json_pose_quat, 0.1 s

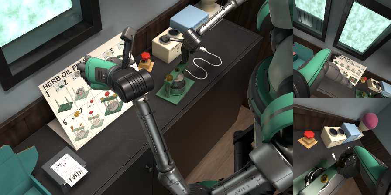R 318 -435 144, 1 0 -100, 7 -100 0, 22, tips 15 28 124, 24 65 126, 5 65 125, -10 43 56, -22 41 51. L 495 65 544, 1 -84 -55, -100 -5 6, 96, tips 15 12 123, 21 -106 124, 4 -106 125, -13 -107 122, -28 -104 102. Base. Camera 275 698 1150, 12 -65 -75, -98 -19 0
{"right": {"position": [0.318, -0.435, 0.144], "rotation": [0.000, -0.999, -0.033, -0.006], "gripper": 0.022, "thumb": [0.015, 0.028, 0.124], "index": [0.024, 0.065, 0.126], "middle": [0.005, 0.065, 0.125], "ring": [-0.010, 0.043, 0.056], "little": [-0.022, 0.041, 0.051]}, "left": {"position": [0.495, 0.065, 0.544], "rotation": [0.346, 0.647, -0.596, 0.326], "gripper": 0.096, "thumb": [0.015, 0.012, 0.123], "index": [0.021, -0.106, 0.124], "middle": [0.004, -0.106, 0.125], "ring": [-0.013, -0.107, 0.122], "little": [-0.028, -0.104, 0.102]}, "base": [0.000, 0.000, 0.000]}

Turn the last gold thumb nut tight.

{"right": {"position": [0.317, -0.434, 0.143], "rotation": [0.003, -0.990, 0.144, -0.001], "gripper": 0.009, "thumb": [0.015, 0.030, 0.123], "index": [0.024, 0.064, 0.125], "middle": [0.005, 0.064, 0.124], "ring": [-0.010, 0.042, 0.056], "little": [-0.022, 0.041, 0.052]}}
